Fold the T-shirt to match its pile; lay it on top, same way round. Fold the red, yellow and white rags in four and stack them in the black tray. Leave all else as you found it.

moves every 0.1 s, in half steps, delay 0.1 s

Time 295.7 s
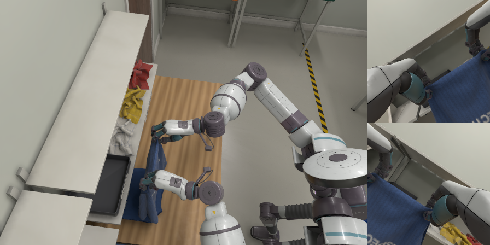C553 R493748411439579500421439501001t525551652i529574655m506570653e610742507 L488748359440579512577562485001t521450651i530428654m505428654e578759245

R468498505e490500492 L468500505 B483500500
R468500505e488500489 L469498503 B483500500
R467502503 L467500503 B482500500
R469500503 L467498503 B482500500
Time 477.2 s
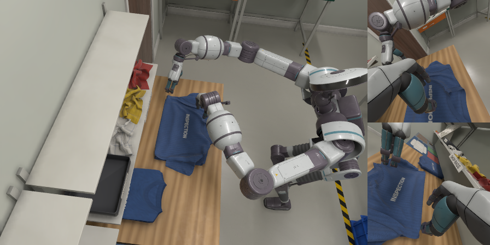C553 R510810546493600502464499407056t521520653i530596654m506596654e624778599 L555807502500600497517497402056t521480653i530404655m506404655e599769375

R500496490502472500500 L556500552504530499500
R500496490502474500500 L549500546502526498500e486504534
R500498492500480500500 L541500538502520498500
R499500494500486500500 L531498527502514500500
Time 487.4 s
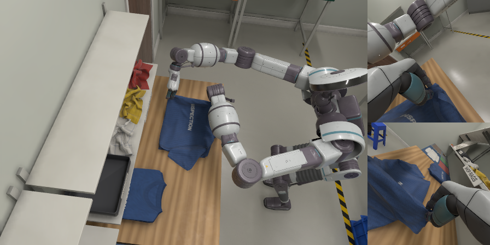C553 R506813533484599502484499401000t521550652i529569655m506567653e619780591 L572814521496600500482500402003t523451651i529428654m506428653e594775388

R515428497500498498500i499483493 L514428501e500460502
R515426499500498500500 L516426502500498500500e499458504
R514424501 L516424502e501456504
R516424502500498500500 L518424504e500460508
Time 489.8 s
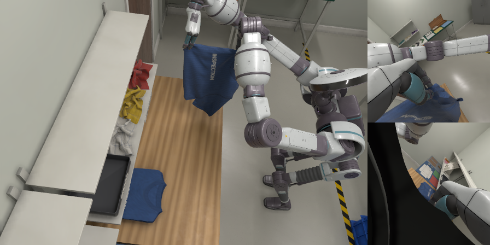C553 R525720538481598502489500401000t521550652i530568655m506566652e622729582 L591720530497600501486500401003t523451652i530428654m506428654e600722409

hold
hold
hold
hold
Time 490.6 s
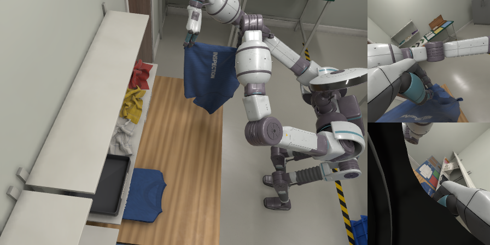C553 R525719539481598502489500401000t521550652i530568655m506566652e622729582 L591719530497600501487500401003t523451652i530428654m506428654e600721409

hold
hold
hold
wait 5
B500502500
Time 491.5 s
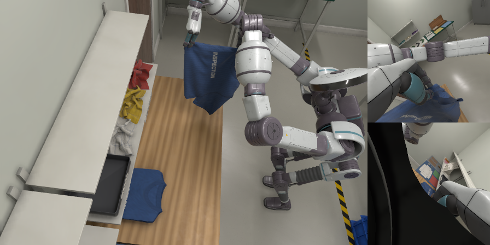C553 R525719539481598502489500401000t521550652i530568655m506566652e622729582 L591719530497600501487500401003t523451652i530428654m506428654e600721409

B501505500
B502508500
B503511501
B504514501
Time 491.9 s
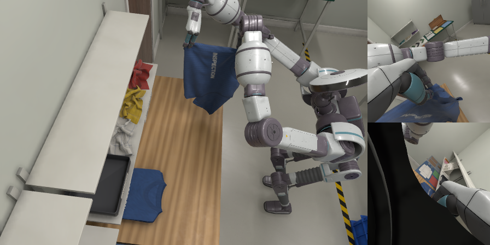C553 R524719536481598502489500401000t521550652i530568655m506566652e621729578 L590719527497600500487500401003t523451652i530428654m506428654e599721406

B504517501
B504520500
B505522501
B506525501
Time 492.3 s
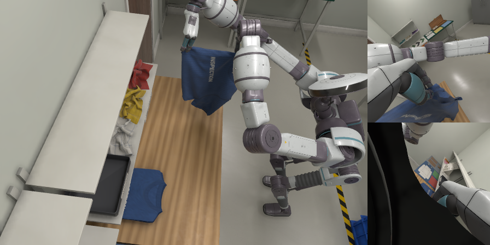C553 R521719527481598502489500401000t521550652i530568655m506566652e618729570 L587719519497600501487500401003t523451652i530428654m506428654e596721398

B507527501
B507529501
B507531501
B508533501
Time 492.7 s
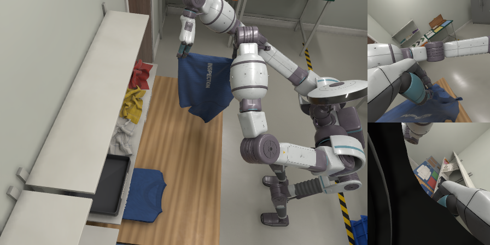C553 R517719516481598502490500401000t521550652i530568655m506566652e614729561 L583719508497600501487500401003t523451652i530428654m506428654e593721388

B508534501
B508536502
B509537502
B510538501
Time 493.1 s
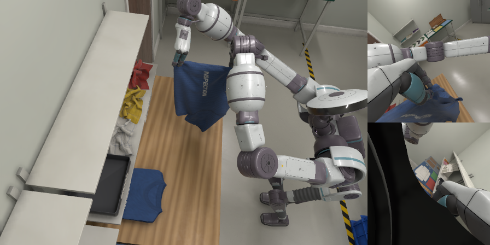C553 R510719498481598502490500401000t521550652i530568655m506566652e607729542 L577719490497600501488500401003t523451652i530428654m506428654e587721370

B509539501
B509540502
B509540502
B510540501
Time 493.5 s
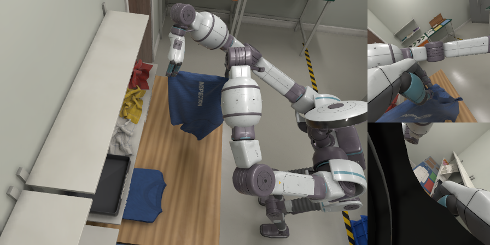C553 R504719481481598502490500400000t521550652i530568655m506566652e600729525 L570719473497600501488500401003t523451652i530428654m506428654e581721352

B510539501
B509539502
B509538502
B509537501
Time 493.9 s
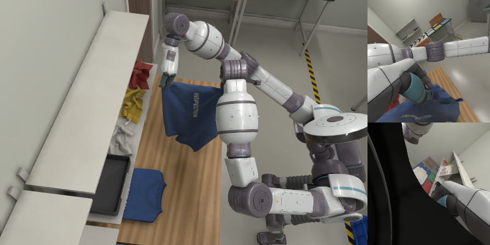C553 R497719463481598502491500400000t521550652i530568655m506566652e594729508 L564719456497600501489500401003t523451652i530428654m506428654e575721335

B509536501
B508535501
B508534501
B507532502
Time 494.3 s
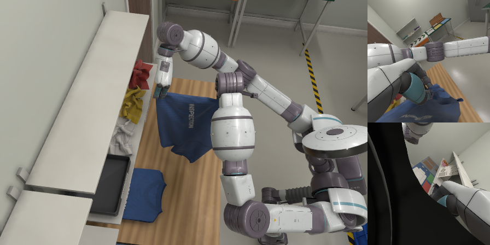C553 R492719448481598502491500400000t521550652i530568655m506566652e588729493 L558719441497600501489500401003t523451652i530428654m506428654e570721320

B507530502
B507528501
B506525500
L500500502 B505523501
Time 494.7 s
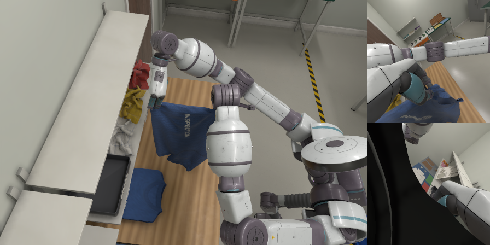C553 R488719435481598502492501400000t521550652i530568655m506566652e584729481 L554719428497600501489500401003t523451652i530428654m506428654e566721308

B505520501
B504517501
B503515501
B503512500
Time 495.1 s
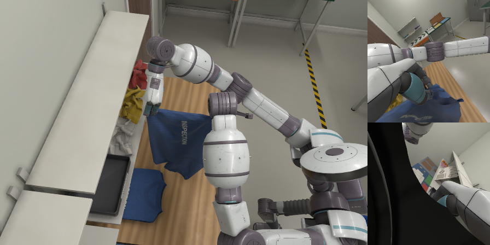C553 R485719427481598502492500400000t521550652i530568655m506566652e581729473 L551719420497600501490500401003t523451652i530428654m506428654e564721300

B503509500
B502506500
hold
hold
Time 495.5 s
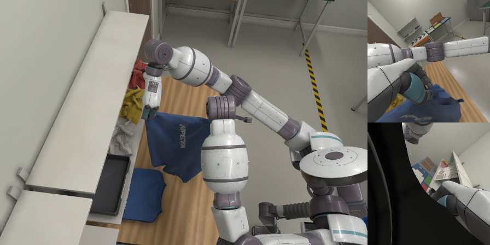C553 R484719424481598502492501400000t521550652i530568655m506566652e580729470 L550719417497600501489500401003t523451652i530428654m506428654e563721297

hold
hold
hold
hold
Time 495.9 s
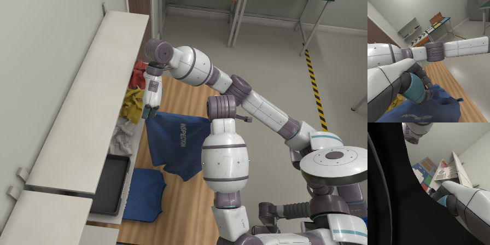C553 R484719425481598502492500400000t521550652i530568655m506566652e580729470 L551719418497600501489500401003t523451652i530428654m506428654e563721297

hold
hold
hold
hold
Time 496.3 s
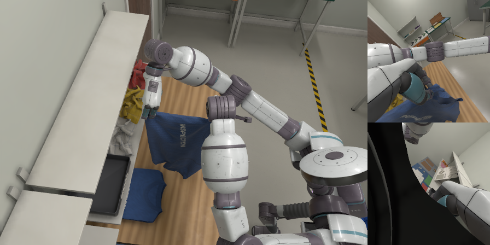C553 R484719424481598502492500400000t521550652i530568655m506566652e580729470 L550719418497600501490500401003t523451652i530428654m506428654e563721297

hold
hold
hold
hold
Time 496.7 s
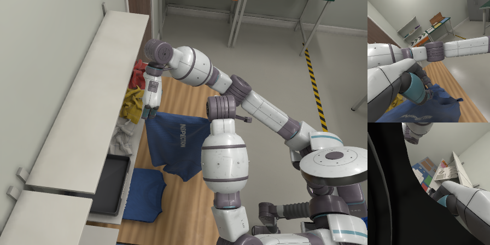C553 R484719424481598502492500400000t521550652i530568655m506566652e580729470 L550719418497600501490500401003t523451652i530428654m506428654e563721297

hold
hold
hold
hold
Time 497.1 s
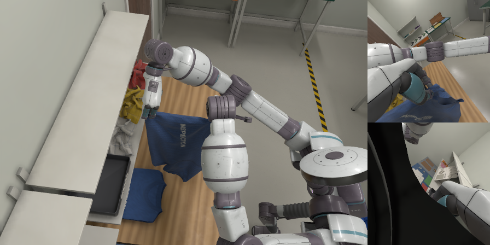C553 R484719424481598502492500400000t521550652i530568655m506566652e580729470 L550719418497600501489500401003t523451652i530428654m506428654e563721297

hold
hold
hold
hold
